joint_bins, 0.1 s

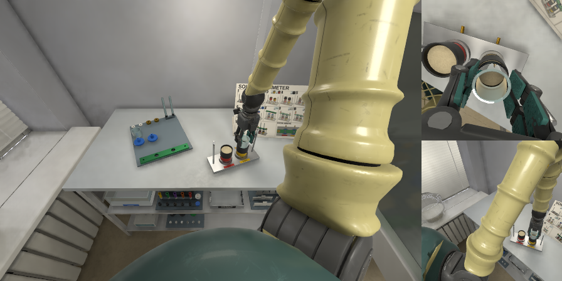R joints 156 26 -32 129 -22 -18 -1, 456 -533 137, 0 0 -100, -31 -95 -1, 50. Torso joints 705. Head -39 45. Camera 113 -52 705, 55 -44 -71, -63 -78 0

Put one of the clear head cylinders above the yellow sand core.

127 128 128 128 128 129 128 92 128 128 128
